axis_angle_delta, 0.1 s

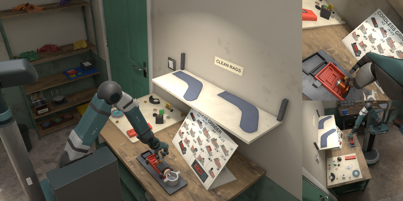R 73 -473 81, -1 7 -100, 1 -100 -7, 8, tips 15 30 125, 15 63 125, 7 44 74. Base. Camera -781 152 1139, 70 -47 -54, -57 -82 -2

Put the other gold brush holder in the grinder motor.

position: 1.4 0.5 1.7; rotation: -0.35 0.20 0.91 2.7; gripper: 1.3; thumb: 0.0 -0.3 0.0; index: 0.0 0.4 0.0; middle: 0.0 0.0 0.0
base: 0.0 0.0 0.0
